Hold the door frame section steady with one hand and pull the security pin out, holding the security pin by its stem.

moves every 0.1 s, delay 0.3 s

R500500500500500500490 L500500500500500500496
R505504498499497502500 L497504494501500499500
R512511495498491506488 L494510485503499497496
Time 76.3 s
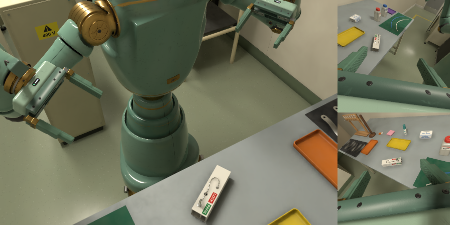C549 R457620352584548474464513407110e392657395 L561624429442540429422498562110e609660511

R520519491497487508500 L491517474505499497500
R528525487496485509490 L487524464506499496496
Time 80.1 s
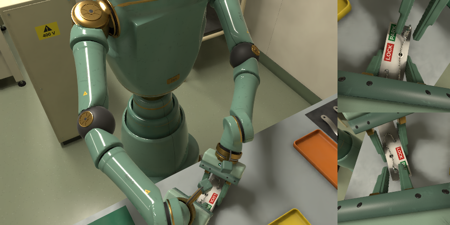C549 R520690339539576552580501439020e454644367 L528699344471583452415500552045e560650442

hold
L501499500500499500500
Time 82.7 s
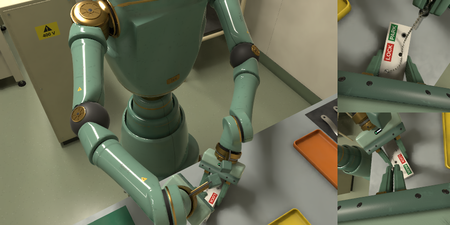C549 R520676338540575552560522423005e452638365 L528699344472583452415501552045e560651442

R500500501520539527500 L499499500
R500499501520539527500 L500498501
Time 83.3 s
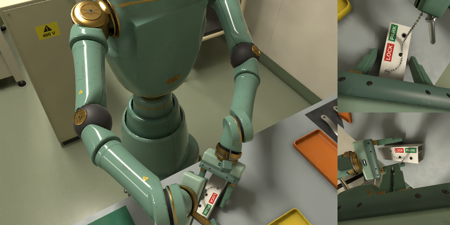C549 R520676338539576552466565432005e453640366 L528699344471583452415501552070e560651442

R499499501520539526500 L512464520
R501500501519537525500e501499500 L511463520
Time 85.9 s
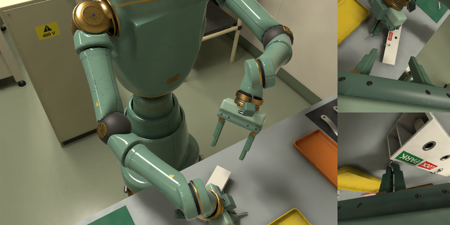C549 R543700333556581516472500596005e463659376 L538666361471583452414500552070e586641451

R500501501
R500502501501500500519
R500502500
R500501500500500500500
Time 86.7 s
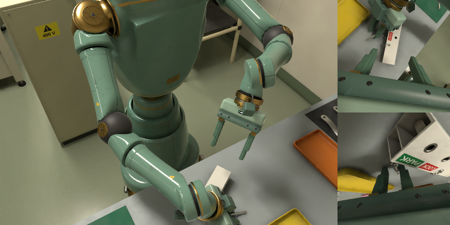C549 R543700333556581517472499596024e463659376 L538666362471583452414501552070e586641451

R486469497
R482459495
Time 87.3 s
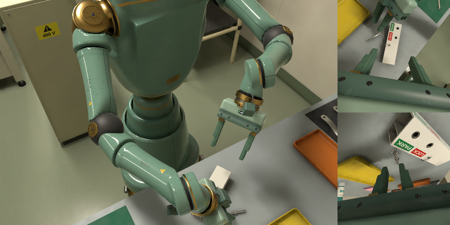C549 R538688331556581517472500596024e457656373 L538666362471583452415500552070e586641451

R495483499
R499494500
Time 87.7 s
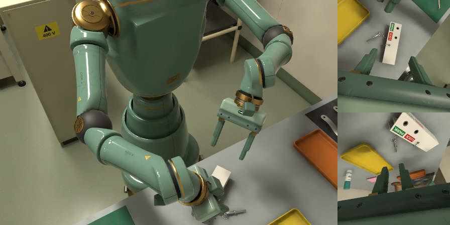C549 R531671329556581517472500596024e451648368 L538666362471583452414500552070e586641451

R499500501
hold
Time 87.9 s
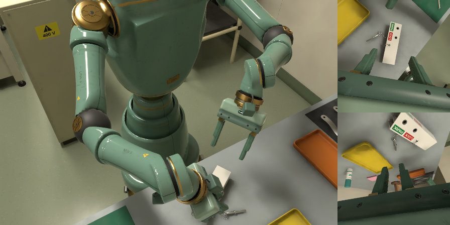C549 R531669329555581517472500596024e451647368 L538666362471583452414500552070e586641451

hold
hold
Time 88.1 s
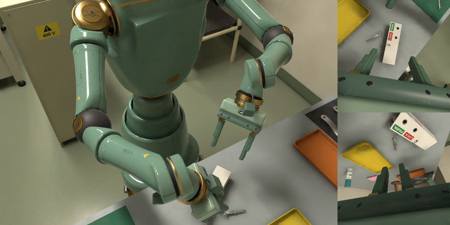C549 R531669329555581517472499596024e451647368 L538666361471583452414500552070e586641451

hold
hold
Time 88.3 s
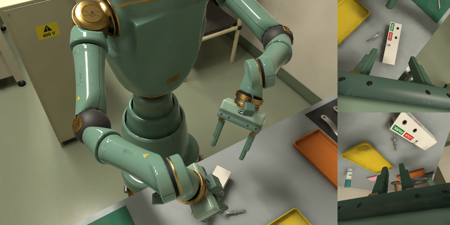C549 R531670329555581517472499596024e451647368 L538666362471583452414501552070e586641451

hold
hold
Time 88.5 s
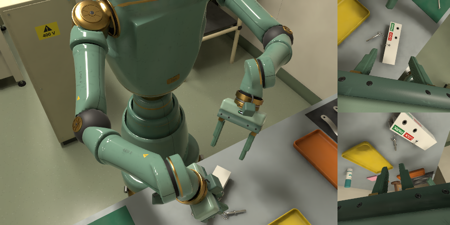C549 R531670329555581517472499596024e451647368 L538666361471583452414501552070e586641451

hold
hold
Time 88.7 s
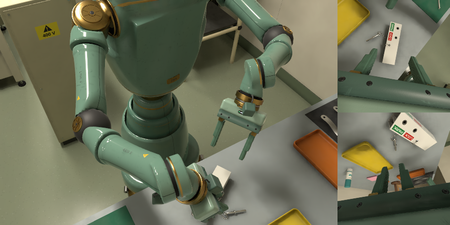C549 R531670329555581517472499596024e451647368 L538666361471583452414501552070e586641451

done
